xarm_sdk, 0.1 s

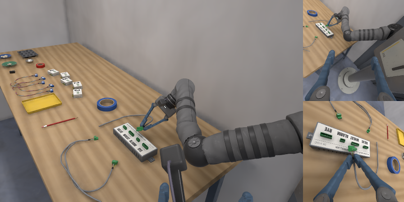R 615 -453 61, 60 30 -74, 79 -30 53, 5. L 358 77 350, -15 -83 -54, -97 2 24, 124. Camera 398 337 680, 20 -84 -51, -96 -27 6
right.set_servo_cartesian([615.3, -452.9, 60.6, 144.4, -24.8, 85.9])
right.set_gripper_position(32)
left.set_servo_cartesian([358.2, 77.0, 350.0, 156.2, -54.2, -71.5])
left.set_gripper_position(850)

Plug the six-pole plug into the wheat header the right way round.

right.set_servo_cartesian([618.9, -448.9, 75.5, 146.6, -12.7, 82.7])
right.set_gripper_position(2)
left.set_servo_cartesian([358.2, 77.1, 350.0, 156.2, -54.3, -71.4])
